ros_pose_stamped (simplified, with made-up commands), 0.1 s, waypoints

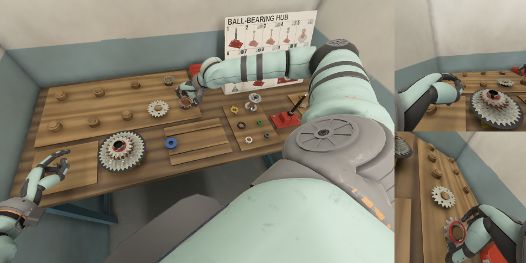R 486 -299 60, -2 4 -100, 95 30 -1, 34, tips 13 8 95, 13 71 95, 5 38 53. L 387 110 137, 17 -68 -71, -98 -5 -19, 0, tips 28 -65 80, 24 -92 101, 4 -34 54. Base. Camera 94 -43 577, 41 -34 -84, -58 -81 5
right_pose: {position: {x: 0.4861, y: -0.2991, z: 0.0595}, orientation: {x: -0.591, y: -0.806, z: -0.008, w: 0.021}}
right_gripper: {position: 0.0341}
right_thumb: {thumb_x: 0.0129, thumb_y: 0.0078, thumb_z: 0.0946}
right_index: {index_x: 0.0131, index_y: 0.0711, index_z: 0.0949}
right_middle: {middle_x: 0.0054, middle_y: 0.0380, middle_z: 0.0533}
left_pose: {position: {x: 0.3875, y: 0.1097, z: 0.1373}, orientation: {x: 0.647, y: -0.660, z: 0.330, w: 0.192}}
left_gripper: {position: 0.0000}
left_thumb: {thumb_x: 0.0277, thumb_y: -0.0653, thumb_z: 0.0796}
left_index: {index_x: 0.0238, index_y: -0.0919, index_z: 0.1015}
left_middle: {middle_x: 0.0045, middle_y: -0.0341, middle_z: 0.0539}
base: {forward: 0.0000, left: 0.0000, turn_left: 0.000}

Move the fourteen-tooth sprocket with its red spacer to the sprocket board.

right_pose: {position: {x: 0.4972, y: -0.3008, z: 0.0495}, orientation: {x: -0.591, y: -0.806, z: -0.008, w: 0.021}}
right_gripper: {position: 0.0191}
right_thumb: {thumb_x: 0.0129, thumb_y: 0.0150, thumb_z: 0.0937}
right_index: {index_x: 0.0137, index_y: 0.0636, index_z: 0.0938}
right_middle: {middle_x: 0.0054, middle_y: 0.0376, middle_z: 0.0540}
left_pose: {position: {x: 0.3875, y: 0.1099, z: 0.1371}, orientation: {x: 0.648, y: -0.661, z: 0.328, w: 0.191}}
left_thumb: {thumb_x: 0.0275, thumb_y: -0.0656, thumb_z: 0.0798}
left_middle: {middle_x: 0.0044, middle_y: -0.0341, middle_z: 0.0538}
base: {forward: 0.0002, left: -0.0006, turn_left: -0.001}
